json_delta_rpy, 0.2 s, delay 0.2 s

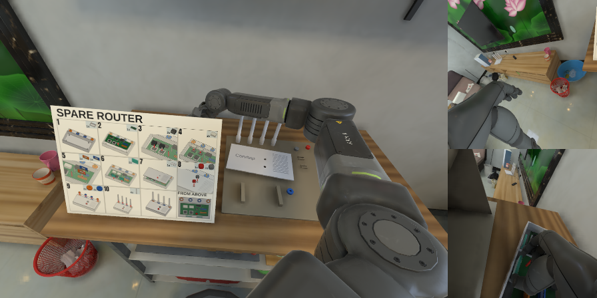R 565 -270 58, -12 27 -96, 91 41 0, 22, tips 15 21 124, 15 71 126, 7 44 65, -10 42 58, -22 41 52. L 297 418 327, 0 0 -100, -98 -17 0, 96, tips 15 12 123, 21 -106 124, 4 -106 125, -13 -107 122, -28 -104 102. Base. Head -39 40. Camera 111 -53 532, 52 -48 -71, -63 -77 7

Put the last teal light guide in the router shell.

{"right": {"position": {"x": -0.2, "y": -0.7, "z": -2.9}, "grip": 0.07}}
